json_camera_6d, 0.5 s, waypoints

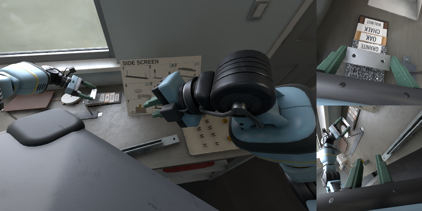R -16 10 323, -63 19 76, 60 74 31, 26. L -400 -77 712, 71 36 61, 18 75 -64, 89. Base. Head 29 49. Camera 555, 0 -66 -75
{"right": {"position": [-0.016, 0.010, 0.323], "rotation": [0.501, -0.650, 0.572, 0.599, 0.737, 0.314], "gripper": 0.026}, "left": {"position": [-0.400, -0.077, 0.712], "rotation": [0.682, -0.562, -0.468, 0.175, 0.747, -0.642], "gripper": 0.089}, "base": [0.000, 0.000, 0.000], "head": [0.498, 0.851]}

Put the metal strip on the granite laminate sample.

{"right": {"position": [-0.016, 0.010, 0.323], "rotation": [0.501, -0.650, 0.571, 0.599, 0.737, 0.314], "gripper": 0.026}, "left": {"position": [-0.431, -0.065, 0.713], "rotation": [0.682, -0.558, -0.473, 0.176, 0.753, -0.635], "gripper": 0.076}, "base": [0.000, 0.000, 0.000], "head": [0.497, 0.851]}
